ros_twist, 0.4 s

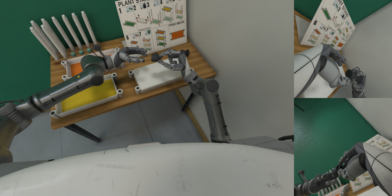R 544 -116 171, 26 97 0, 79 -22 57, 6, tips 16 38 134, 27 60 135, 6 59 134, -11 47 60. L 567 -31 172, -26 -97 0, -93 25 26, 45, tips 14 -20 134, 25 -81 135, 6 -81 135, -11 -44 71. Base. Head -6 61. Camera 118 -6 589, 48 -5 -88, -10 -100 0

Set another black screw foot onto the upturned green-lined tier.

right_twist: {linear: {x: 0.000, y: 0.000, z: 0.000}, angular: {x: 0.00, y: 0.00, z: 0.00}}
right_gripper: {position: 0.000}
right_thumb: {thumb_x: 0.000, thumb_y: -0.002, thumb_z: 0.000}
right_index: {index_x: 0.000, index_y: 0.000, index_z: 0.000}
right_middle: {middle_x: 0.000, middle_y: 0.000, middle_z: 0.000}
right_ring: {ring_x: 0.000, ring_y: 0.000, ring_z: 0.000}
left_twist: {linear: {x: -0.019, y: -0.071, z: -0.004}, angular: {x: -0.07, y: 0.03, z: 0.04}}
left_gripper: {position: 0.042}
left_thumb: {thumb_x: 0.001, thumb_y: -0.007, thumb_z: -0.001}
left_index: {index_x: 0.000, index_y: 0.005, index_z: 0.000}
left_middle: {middle_x: 0.000, middle_y: 0.007, middle_z: 0.001}
left_ring: {ring_x: 0.000, ring_y: 0.000, ring_z: 0.000}
cmd_vel: {linear: {x: 0.000, y: 0.000}, angular: {z: 0.000}}
head: {pan: 0.00, tilt: 0.00}
